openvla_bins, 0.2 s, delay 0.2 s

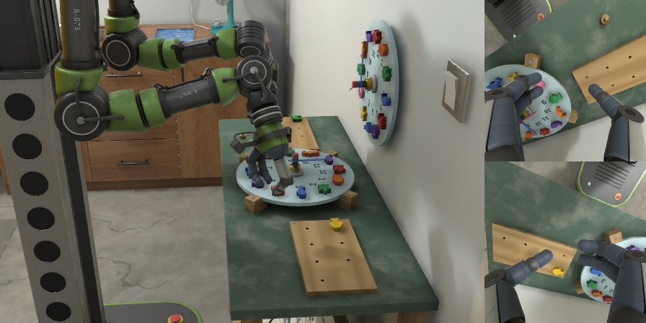R 58 59 1225, 1 89 45, -48 -39 79, 34, tips 0 -26 130, 12 25 131, -12 25 131. L 61 -132 1610, 2 89 46, 50 -41 77, 71, tips 0 45 146, 12 -43 147, -12 -42 146. Base. Camera 728, -1 -90 -44

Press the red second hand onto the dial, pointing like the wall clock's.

128 128 128 128 128 128 69 128 128 128 128 128 128 128 128 128 139 140 104 129 140 134 76 128 123 128 128 133 128 128 129 128 128 128 128
